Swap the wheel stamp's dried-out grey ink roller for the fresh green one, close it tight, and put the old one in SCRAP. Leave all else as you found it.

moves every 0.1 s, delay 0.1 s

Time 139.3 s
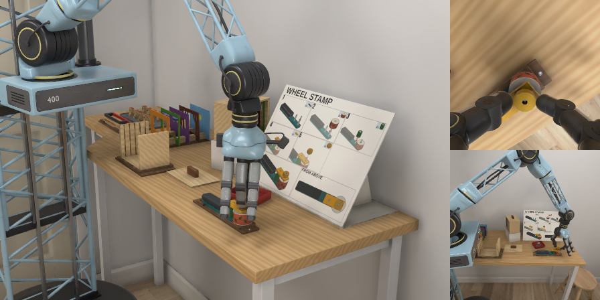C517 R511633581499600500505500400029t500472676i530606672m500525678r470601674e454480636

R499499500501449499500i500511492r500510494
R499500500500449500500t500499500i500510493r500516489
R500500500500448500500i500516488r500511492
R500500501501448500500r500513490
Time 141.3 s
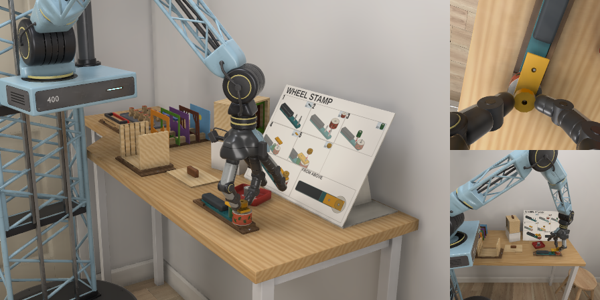C517 R510635582500600501579500561022t500476675i530612667m500521678r470613666e434484610

R500499500499550500500i500492505r500492505
R500499500499551501500i500495503r500492505
R500499501500551501500i500494503r500492505
R500499500500551500500r500492504
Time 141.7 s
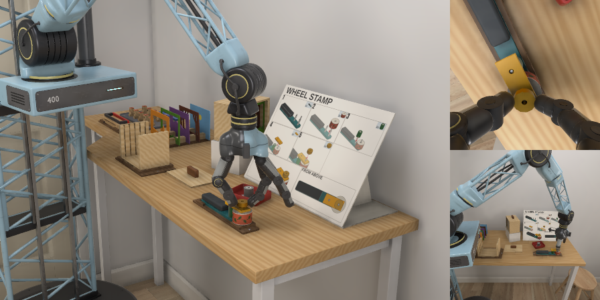C517 R510635582500600500599500488022t500475675i530604672m500521678r470604672e441481619

R500499500499552500500i500495502r500491504
R500500500499552500500t500508498i500495502r500493503
R500500501500552500500i500495502
R500500500500552500500
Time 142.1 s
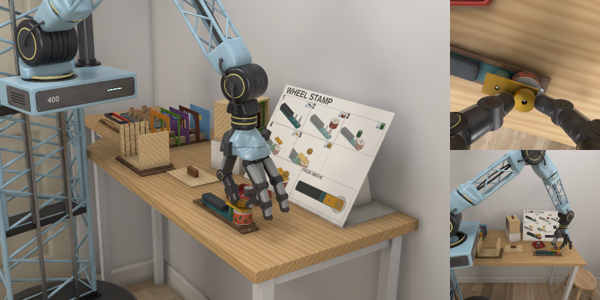C517 R510634582500600500561500421022t500475676i530597675m500521678r470595676e448480628

R500500500500551500500
R500500500500551500500
R500500500500552501500
R500500500499552501500
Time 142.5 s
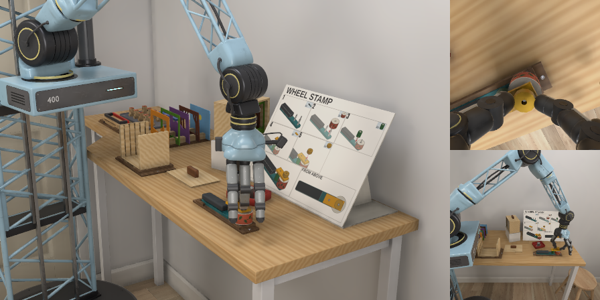C517 R510635581500600501486501401022t500475676i530595676m500521678r470595676e455481637

R501500500499551500500
R500499500499547500500t500506498m500491498
R500500499500530500500t500502499m500497499
R500499500500508500500t500499500m500500499
